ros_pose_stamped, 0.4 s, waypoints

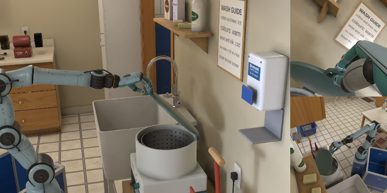R 610 424 624, 47 47 -75, 53 53 67, 0, tips 18 50 147, 25 64 148, 5 63 148, -15 69 144, -33 62 130. Camera 1566 -1028 1210, -52 78 -33, 84 55 -3
pose: {position: {x: 0.6096, y: 0.4244, z: 0.6235}, orientation: {x: 0.356, y: 0.864, z: 0.330, w: 0.136}}
gripper: {position: 0.0000}
thumb: {thumb_x: 0.0182, thumb_y: 0.0498, thumb_z: 0.1466}
index: {index_x: 0.0247, index_y: 0.0638, index_z: 0.1483}
middle: {middle_x: 0.0046, middle_y: 0.0635, middle_z: 0.1479}
ring: {ring_x: -0.0148, ring_y: 0.0686, ring_z: 0.1443}
little: {little_x: -0.0330, little_y: 0.0624, little_z: 0.1303}

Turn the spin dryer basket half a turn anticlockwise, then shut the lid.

pose: {position: {x: 0.6658, y: 0.4810, z: 0.6848}, orientation: {x: 0.360, y: 0.866, z: 0.321, w: 0.133}}
thumb: {thumb_x: 0.0191, thumb_y: 0.0603, thumb_z: 0.1424}
index: {index_x: 0.0245, index_y: 0.0558, index_z: 0.1453}
middle: {middle_x: 0.0048, middle_y: 0.0619, middle_z: 0.1470}
ring: {ring_x: -0.0148, ring_y: 0.0659, ring_z: 0.1433}
little: {little_x: -0.0329, little_y: 0.0624, little_z: 0.1303}
